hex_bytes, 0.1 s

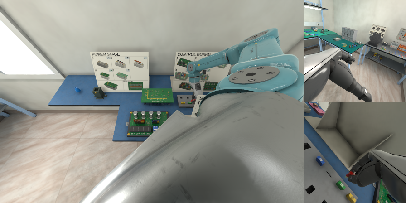R 288 576 400, 1 100 -2, 20 -2 -98, 2, tips 15 38 124, 22 54 126, 4 56 125. L -478 263 0, -60 64 47, 62 0 79, 96, tips 15 12 123, 21 -106 124, 4 -106 125. Base. Head -44 56. Camera 1448, 0 83 56, 100 0 0

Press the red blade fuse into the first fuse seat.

6D681B7E57E980973CFFF800800800800800800800800800800800800800800800000800800800800800800800800800800800800800800
